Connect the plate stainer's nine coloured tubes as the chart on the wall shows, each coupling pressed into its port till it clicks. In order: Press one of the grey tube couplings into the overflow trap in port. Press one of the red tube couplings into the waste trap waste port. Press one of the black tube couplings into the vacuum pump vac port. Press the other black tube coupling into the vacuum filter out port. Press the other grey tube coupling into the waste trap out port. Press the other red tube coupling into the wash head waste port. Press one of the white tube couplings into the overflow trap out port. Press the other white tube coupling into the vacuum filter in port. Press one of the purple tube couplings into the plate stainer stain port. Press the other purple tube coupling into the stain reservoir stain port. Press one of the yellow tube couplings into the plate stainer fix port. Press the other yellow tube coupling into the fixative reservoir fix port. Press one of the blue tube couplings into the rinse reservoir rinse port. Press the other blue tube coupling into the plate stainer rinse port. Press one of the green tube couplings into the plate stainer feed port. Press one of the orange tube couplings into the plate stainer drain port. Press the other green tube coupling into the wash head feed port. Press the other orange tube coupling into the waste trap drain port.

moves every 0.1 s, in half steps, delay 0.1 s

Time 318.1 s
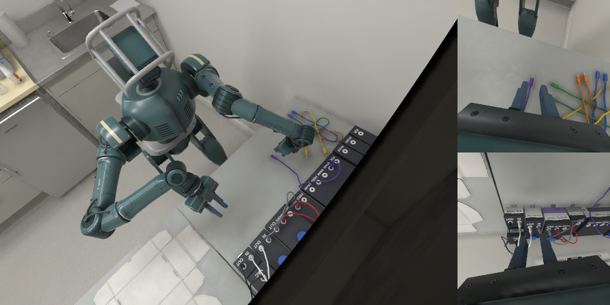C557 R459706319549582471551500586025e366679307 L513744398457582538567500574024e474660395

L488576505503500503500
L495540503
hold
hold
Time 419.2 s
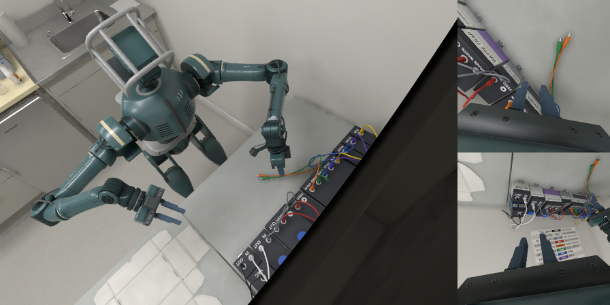C557 R431685309579557477528500596025e317678320 L512732367499599483506517598025e519682452

L455552540515490572500
L455566538519490571500
L456578534521492565500
L466576522515496547500
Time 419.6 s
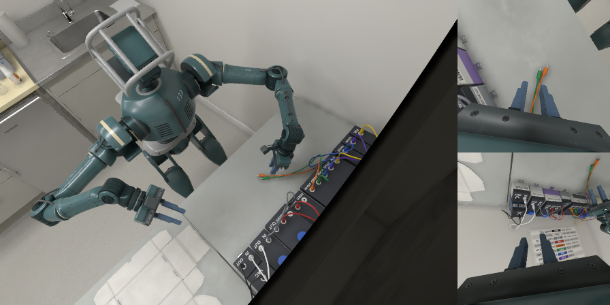C557 R431685309579557477528500596025e317678320 L502745375452587493494505600025e518693454

L478564513510498527500
L488538505
hold
hold
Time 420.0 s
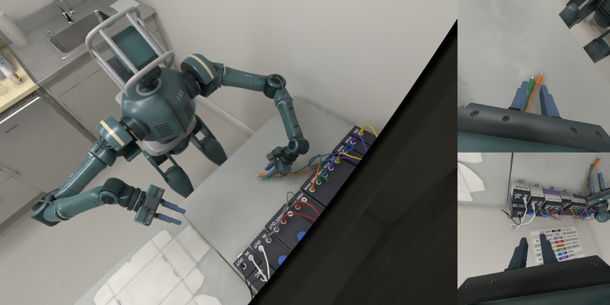C557 R431685309579557477528500596025e317678320 L499754377441581496493500600025e516699452

hold
L479506493500500500500e500496498
L454514486500502502500
L440524483
L447534482500504502500
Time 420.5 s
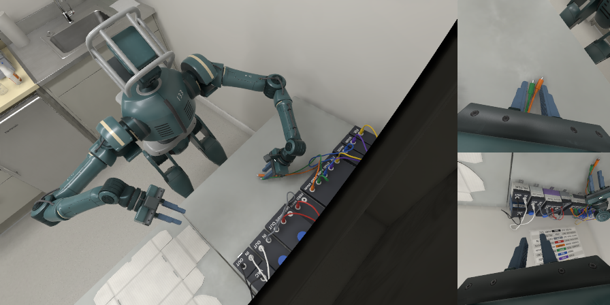C557 R431685309579557477528500596025e317678320 L493755375441581496493500600025e515700450

L462538488
L479534493
L492522498
L498514500
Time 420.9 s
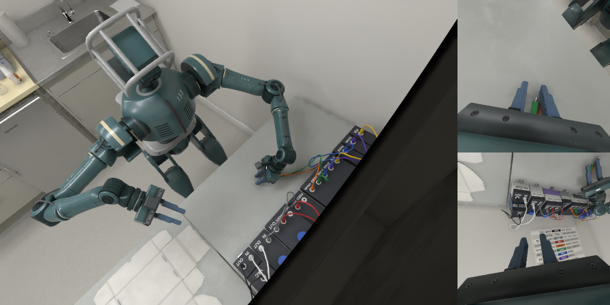C557 R431685309579557477528500596025e317678320 L486763373440580497495500600025e514704448

hold
L499502504
L498502516
L499502529
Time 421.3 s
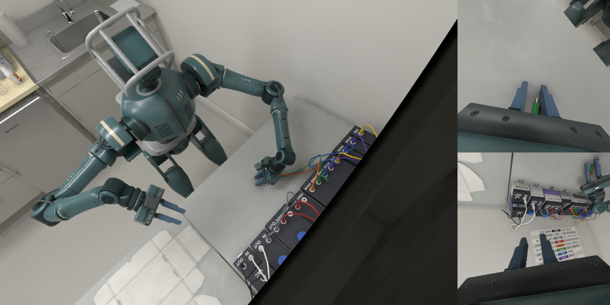C557 R431685309579557477528500596025e317678320 L486763373441580497495500600025e514704449

L508502525
L518502509
L536502497
L549502494
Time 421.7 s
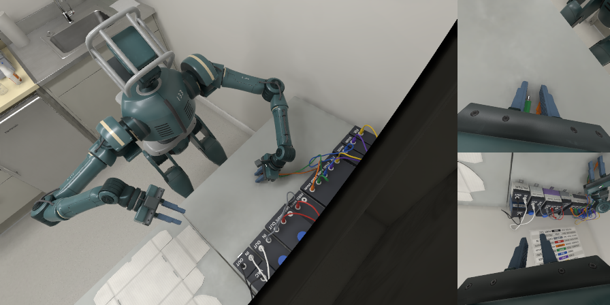C557 R431685309579557477528500596025e317678320 L488763377440580497495500600025e514704451

L546502497
L533504498
L519504499499500498475
hold
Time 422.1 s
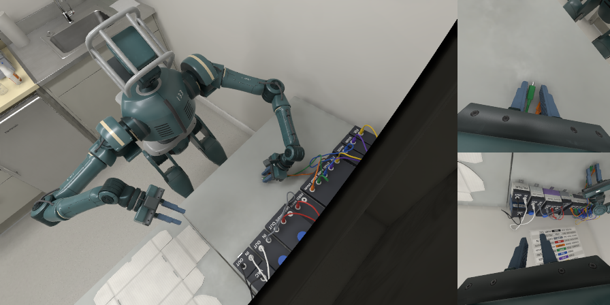C557 R431685309579557477528500596025e317678320 L496763376440580497495500600025e514704450

L504506501
L502504499500500500500
hold
hold
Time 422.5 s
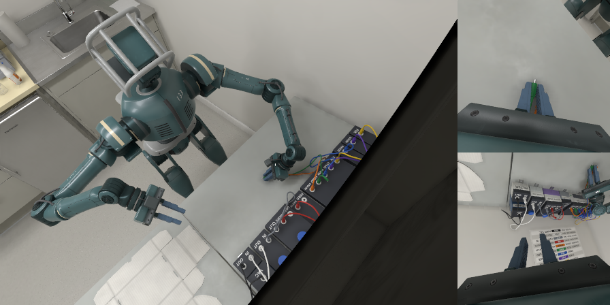C557 R431685309579557477528500596025e317678320 L496763376440580497495500600011e514703450

hold
hold
L500500500500500500500
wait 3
L500502498500500500510
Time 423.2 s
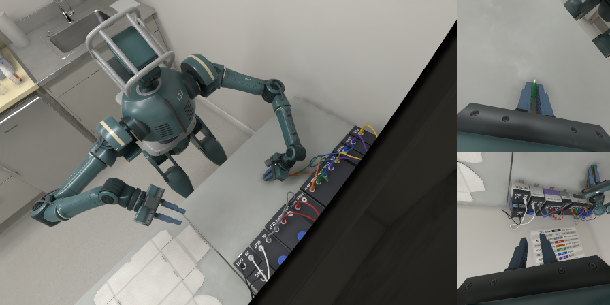C557 R431685309579557477528500596025e317678320 L496763376440580497495500600011e514703450

L500502498500500500506
L500504498498500500500
hold
hold
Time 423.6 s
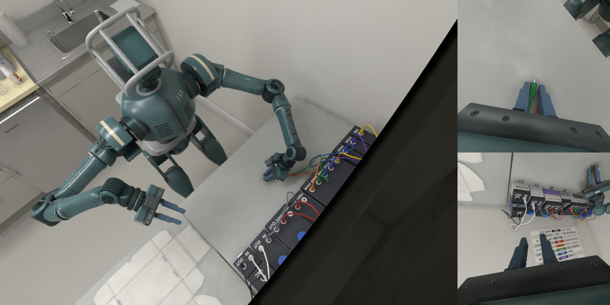C557 R431685309579557477528500596025e317678320 L496763376440580497495500600017e514704450

L502502499
L505502497
L509502498
L511502499
L508504500
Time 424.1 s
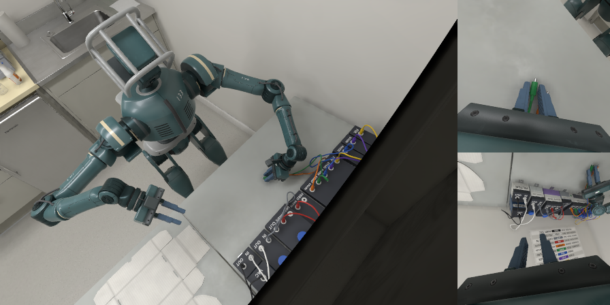C557 R431685309579557477528500596025e317678320 L497763376440580497495500600017e514704450

hold
L504506501500500498483
hold
hold
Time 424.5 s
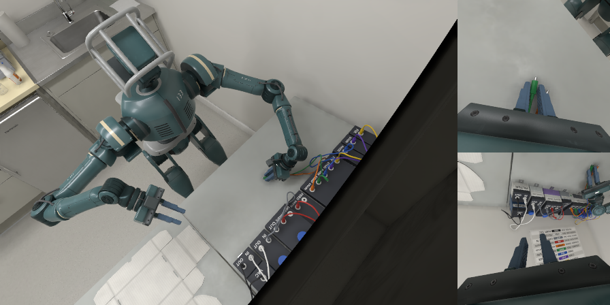C557 R431685309579557477528500596025e317678320 L498763376440580497495500600012e514704449

hold
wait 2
L522490510497500495500
L545472519494500492500
L569442519483502479500
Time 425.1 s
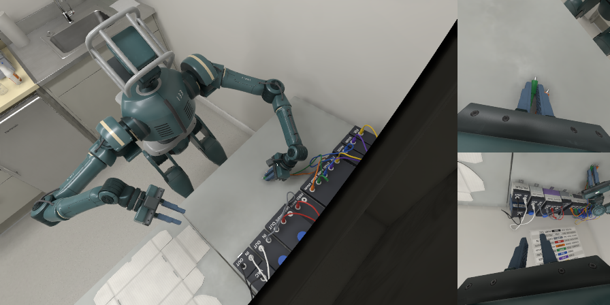C557 R431686309579557477528500596025e317678320 L501762377442581496495501600011e515702452

L583426515471506466500
L581422498465508452500
L565430479464510446500
L546440458465512442500e508464527
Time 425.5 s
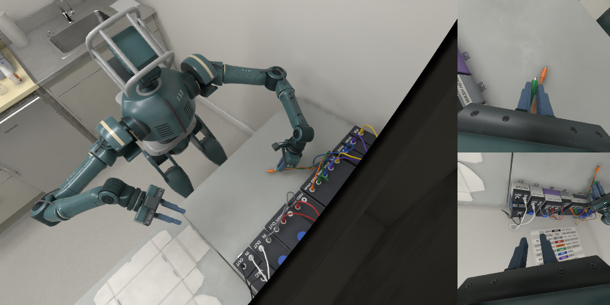C557 R431685309579557477528500596025e317678320 L516748379465592480502522598011e519693464

L533450444466512438500e505470512
L522458436470512437500e503478495
L517464432476512438500
L511470431482512440500
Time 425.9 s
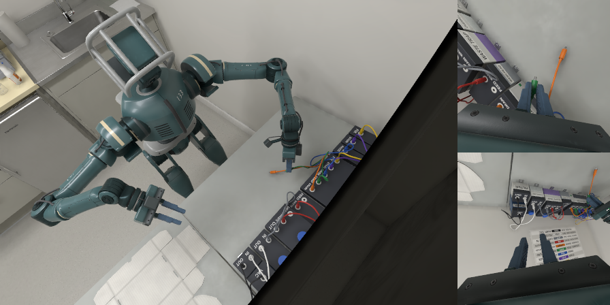C557 R431685309579557477528500596025e317678320 L523738367504592461525537590011e519688463

L508476428486512441500
L507480423490512440500
L509484422495512437500
L516490421500512434500
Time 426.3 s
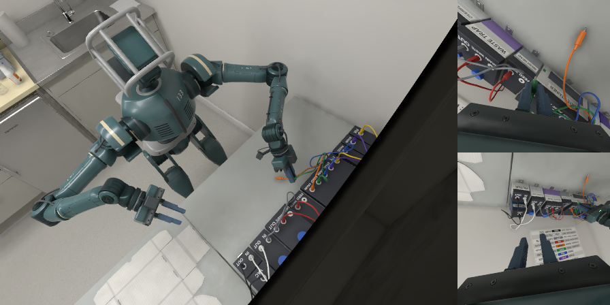C557 R431685309579557477528500596025e317678320 L525733352538579452547528584011e518688450

L521494425504512435500e478498416
L534502449506508450500e482500442
L541508475506506468500e490502473
L530510495504502484500e497504495
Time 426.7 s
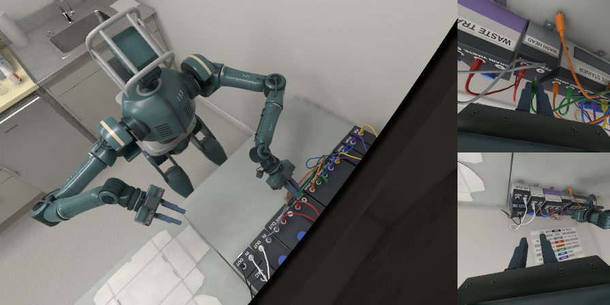C557 R431685308579557477528500596025e317678320 L530732339563561451559504581011e515688438

hold
hold
L500500500500500500500
L500502500
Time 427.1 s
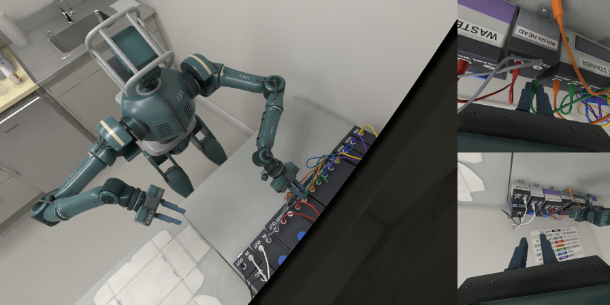C557 R431685309579557477528500596025e317678320 L533733339565558452560500580011e515688438

L500506502
L498512501498500501500
L498516501
L500514502
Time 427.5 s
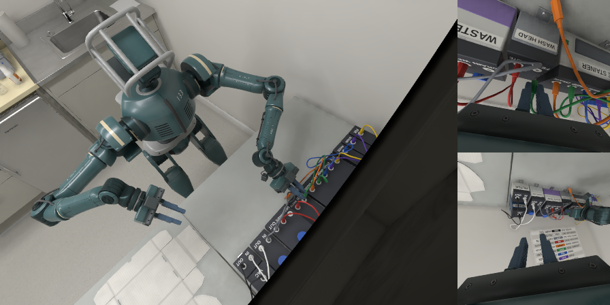C557 R431685309579557477528500596025e317678320 L533735339565558451560501580011e515690438

L500512500
L500514500
L498522501501500502500
L497528503503500503500
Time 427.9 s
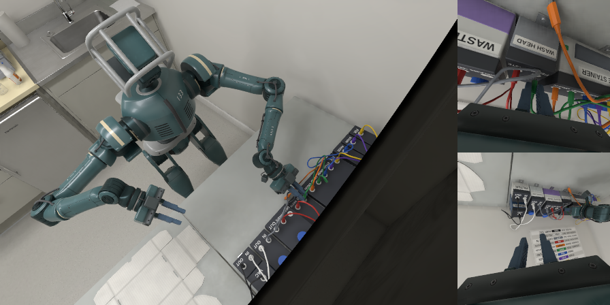C557 R431685309579557477528500596025e317678320 L533738339565558451560501580011e514691438

L495538505507500506500
L492550506508500508500e496510493
L490562506510500511500
L490570508511502513500
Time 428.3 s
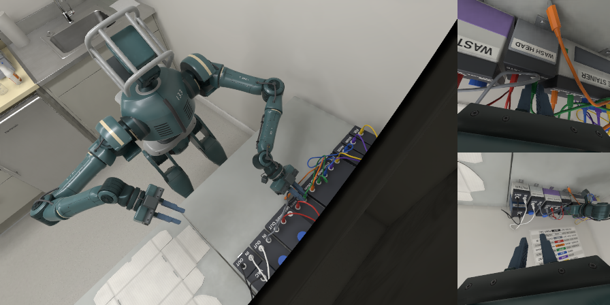C557 R431685309579557477528500596025e317678320 L533739339566557451559501581011e514692437

L490570508
L490558508
L495538505508502508500
L498514501505502503500
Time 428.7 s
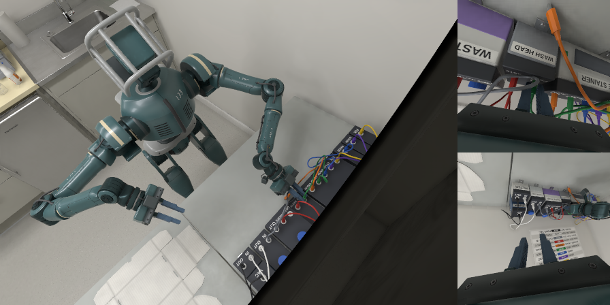C557 R431685309579557477528500596025e317678320 L533740339565558451559501580011e514693438

L500502500502500500500
L500492500500500500500
L500490498
hold
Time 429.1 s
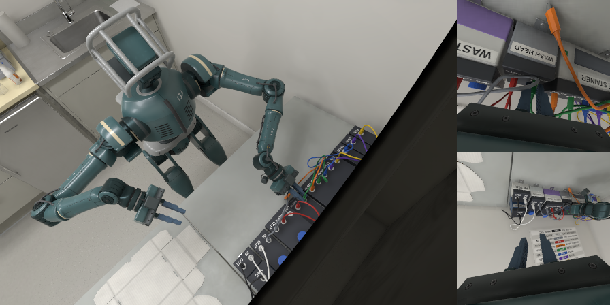C557 R431686309579558477528500596025e317678320 L533740339565559451560501580011e514692438

hold
L500490500
L500492500499500498510
L500494500499500498508
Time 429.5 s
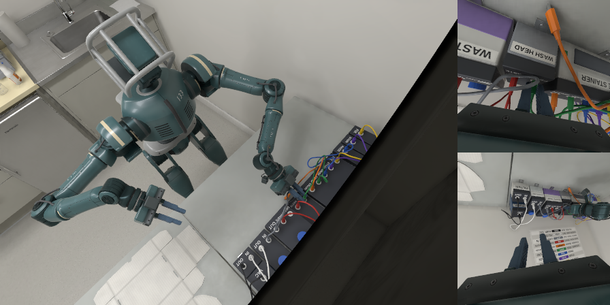C557 R432685309579557477528500596025e317678320 L533739339565558451559501580015e514692438

L497508503502500500500
L497512503501500502500
L495502505e503494505
L486482513498500500500e506484508
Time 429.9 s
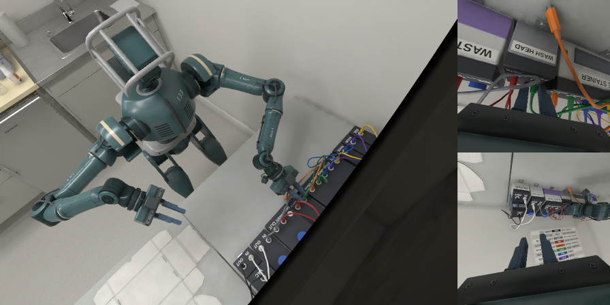C557 R431685309579557477528500596025e317678320 L532740340565559451560501580019e514692438

L474466522
L452458542497500505500
L437462561495496513506
L439484563492492531500
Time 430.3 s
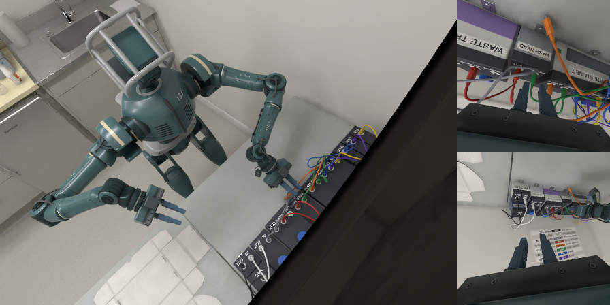C557 R431685309579557477528500596025e317678320 L523732348563560450559505581024e517689444

L449510555488488548500e511508554
L465534543488484557500e508514551
L476550531489480559500e503522544
L486566515494480558500e499530531
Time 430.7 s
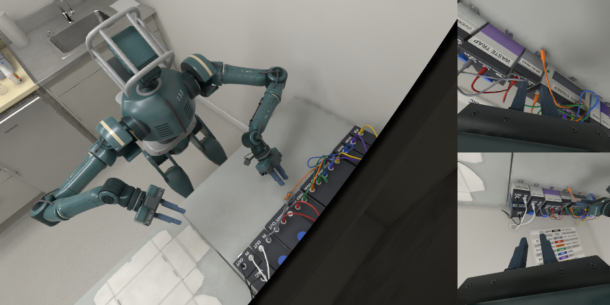C557 R431685309579557477528500596025e317678320 L515737357543575450543532585025e518692454

L495576503495480554500e495534519
L502572490497486538500e493530502
L506556485499492522500
L503532488
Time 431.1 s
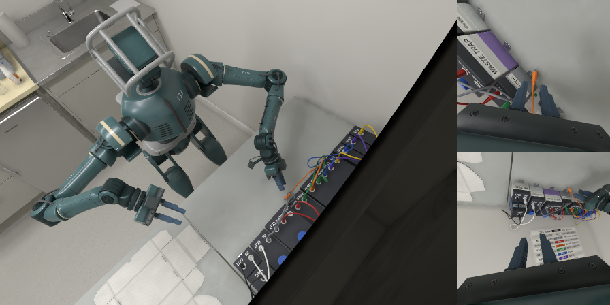C557 R431685309579557477528500596025e317678320 L515751356525584451522544587025e517698456

L501512494
hold
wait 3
L500498500
hold
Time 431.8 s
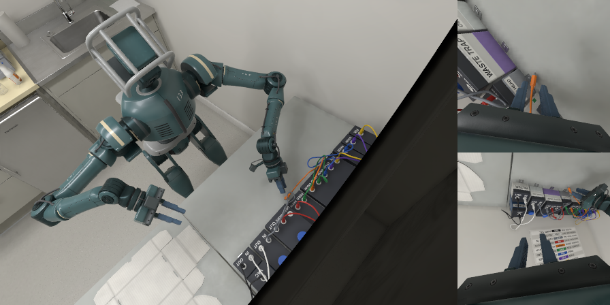C557 R431685309579557477528500596025e317678320 L515753355524584451522544587025e517698455

L500498500
hold
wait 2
L506514493499502504500
L514526485499504506500
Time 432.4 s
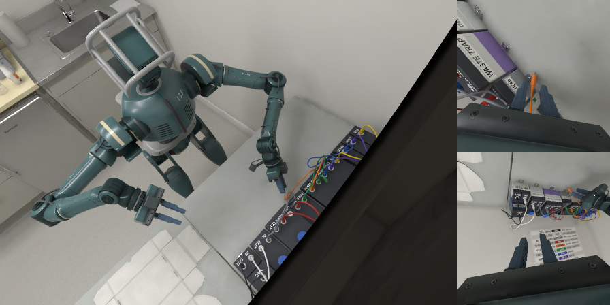C557 R431685309579557477528500596025e317678320 L515753355524584451522544587025e517699455

L515534481
L511532482
L506526485
L504516491
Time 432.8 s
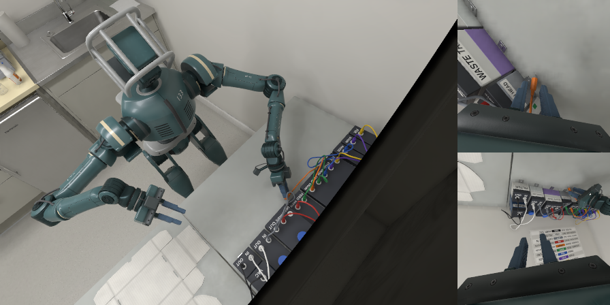C557 R431685309579557477528500596025e317678320 L518759351521584450522545586025e515702452

hold
L500502500
hold
L502500500500500502475
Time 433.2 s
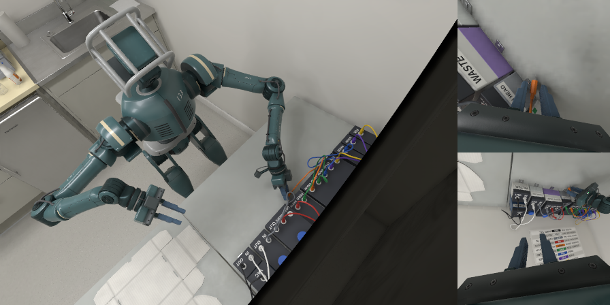C557 R431685309579557477528500596025e317678320 L518761350521584450522545586025e515702451

hold
hold
hold
hold
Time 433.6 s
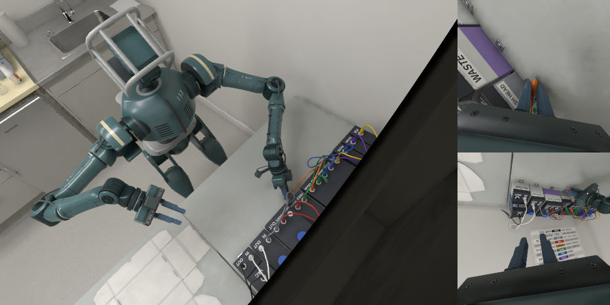C557 R431685309579557477528500596025e317678320 L518761350521584450522546586011e515702452

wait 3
L499482504
L499460506500500498500
L498432508501502496500
L498416508500502494500e514458512
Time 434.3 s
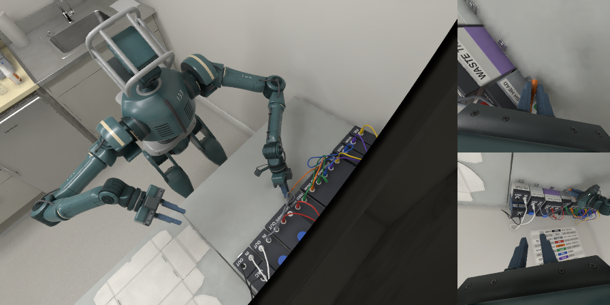C557 R431685309579557477528500596025e317678320 L518755351521584450523545586011e516699453

L499408506500506490500e513452505
L502406500502508484500e510454500
L504406491503512478500e507454489
L508408484503514472500
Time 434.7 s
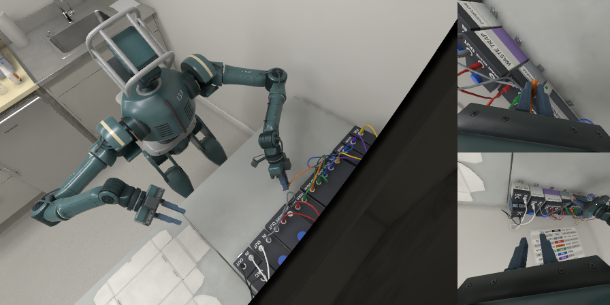C557 R431685309579557477528500596025e317678320 L518736352526582450531543585011e518689453

L509412473504516466500
L511414464506518460500
L514426454509520457500
L514440446511520455500
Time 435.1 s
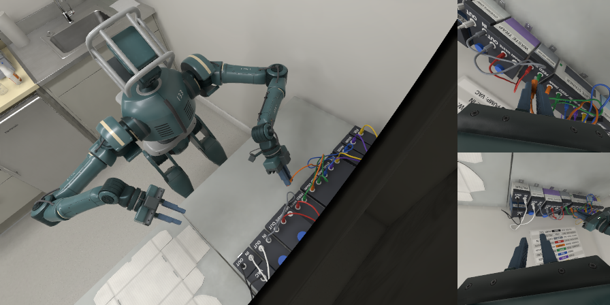C557 R431685309579557477528500596025e317678320 L520718346540576449550529582011e518681445

L514460436513518456500e478468433
L510480428513518458500e473476427
L502512426510512469500e469494428
L490542434504506484500e467516434
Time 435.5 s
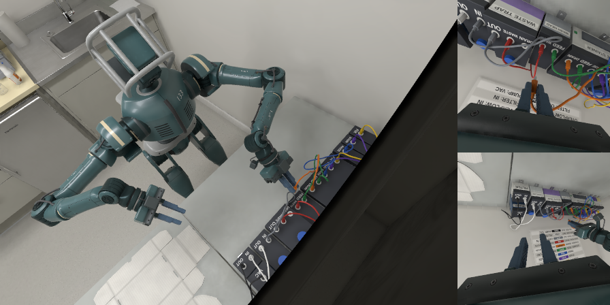C557 R431685309579557477528500596025e317677320 L523711332555566449565503576011e513676431

L479568453e474532454
L471578474
L473562491
L482540498
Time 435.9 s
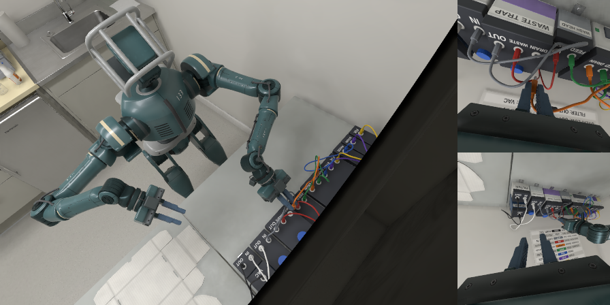C557 R431685309579557477528500596025e317677320 L519724324557565449566500575011e508683423

L492516500
hold
hold
hold
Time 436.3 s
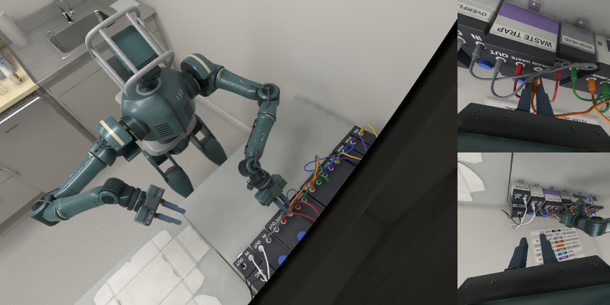C557 R431685309579557477528500596025e317677320 L517727324557565449566500575011e508684423

L501510502502500500500
L503520503
L503522503502500500500
L502518500
L500522502501500502500
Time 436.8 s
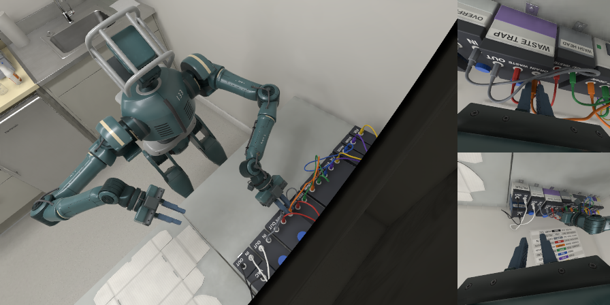C557 R431685309579557477528500596025e317677320 L517731324557565450566500575011e508686423

L497530503503500503500
L495540505507500506500
L494552507510500509500e495512495
L492562508
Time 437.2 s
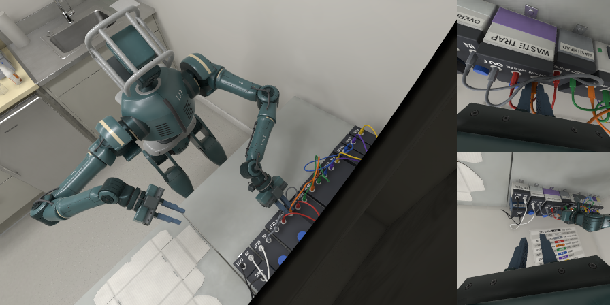C557 R431685309579557477528500596025e317677320 L517733324557565450566500575011e508687423

L491572510512500511500
L491572510
L494560509
L497538505511502507500
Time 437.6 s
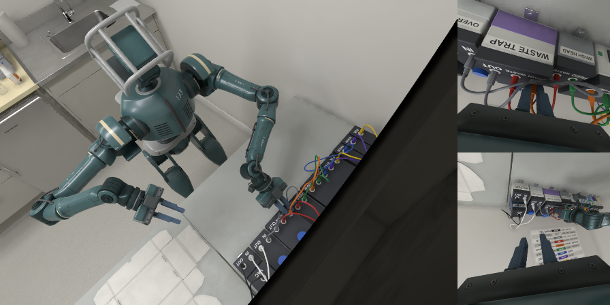C557 R431685309579557477528500596025e317678320 L517734324557565449566501575011e508688423

L500516502505502503500
L502502500502500500500
L502494499500500498500
L502492499
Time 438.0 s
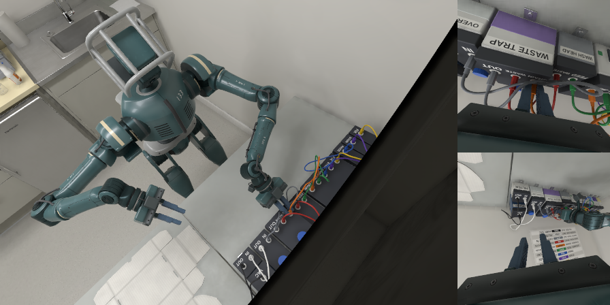C557 R431686309579557477528500596025e317678320 L517734324557565449567500575011e508688423

hold
hold
L500496500500500498510
L500500500500500498508
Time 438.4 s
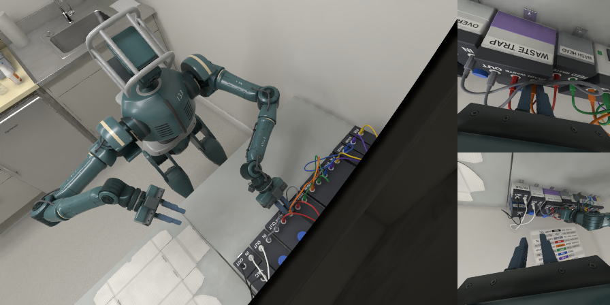C557 R431685309579557477528500596025e317678320 L517734324556566450567499574011e508688423

L498500501
L495498505
L488480514e507482506
L482456524498500500500
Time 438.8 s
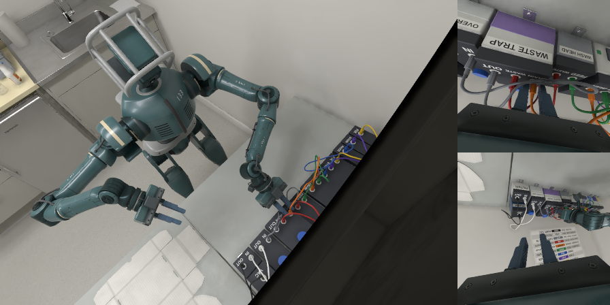C557 R431685309579557477528500596025e317678320 L517733325557565450567499575019e508686424

L467436547
L456426567500500500506
L453424581e526458546
L453426587e521458547
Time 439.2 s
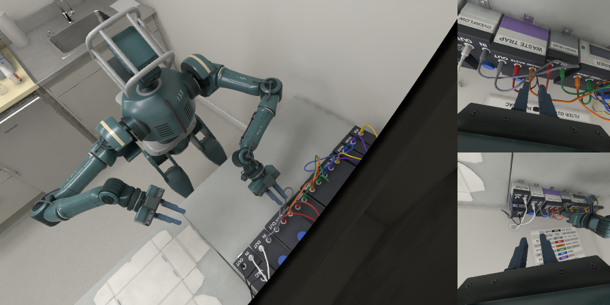C557 R431685309579557477528500596025e317678320 L509720336557565449567499574023e513679432

L455426590e519460546
L457428590e514460543
L457428590500498500500
L457432588
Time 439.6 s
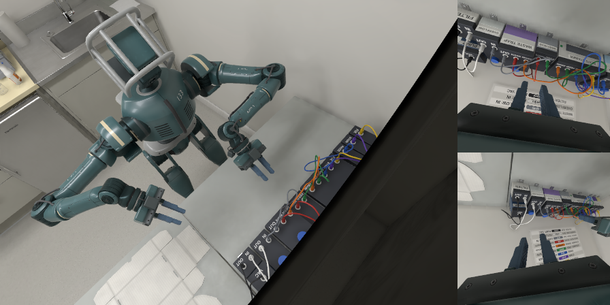C557 R431685309579557477528500596025e317678320 L500704354557564449567499574025e516671441

L464442571
L473458551
L485478525
L496492509
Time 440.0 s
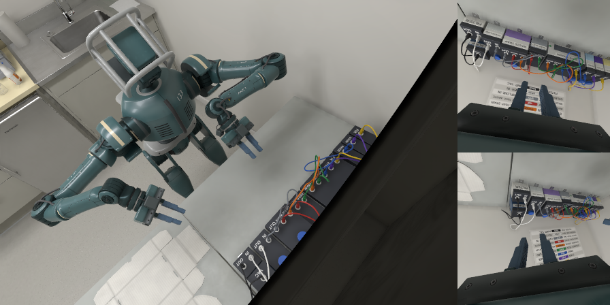C557 R431685309579557477528500596025e317678320 L493693367557564449567499575025e517666445

hold
hold
hold
hold
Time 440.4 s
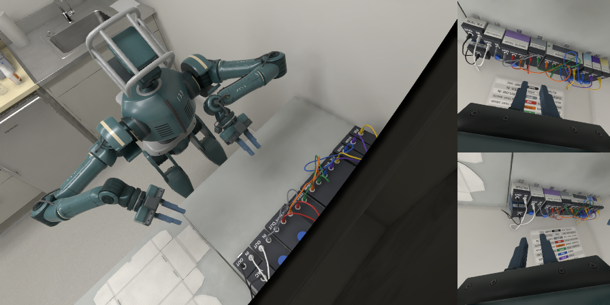C557 R431685309579557477528500596025e317678320 L492693368557565450566499575025e517666445

hold
hold
hold
hold
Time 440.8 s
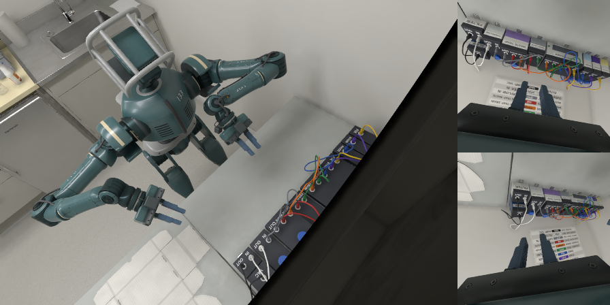C557 R431685309579557477528500596025e317678320 L492693368557565450566499575025e517666445

done
